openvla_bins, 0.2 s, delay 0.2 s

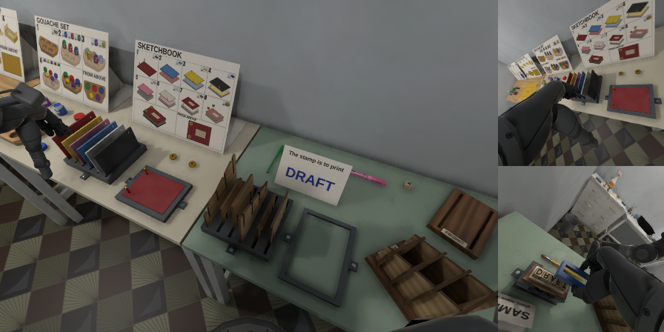R 611 257 423, 0 65 76, -45 68 -58, 18, tips 15 24 124, 15 68 125, 7 44 63, -10 42 56, -22 41 51. L -387 -32 490, 0 65 76, 21 74 -64, 96, tips 15 12 123, 21 -106 124, 4 -106 125, -13 -107 122, -28 -104 102. Base. Camera 635, 0 -65 -76

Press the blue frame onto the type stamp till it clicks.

129 130 129 128 129 129 6 128 128 128 128 128 128 128 128 128 128 128 128 128 128 128 128 128 128 128 128 128 255 128 128 128 128 128 128 128 128 128 128 128 128 128 128 128 128 128 128
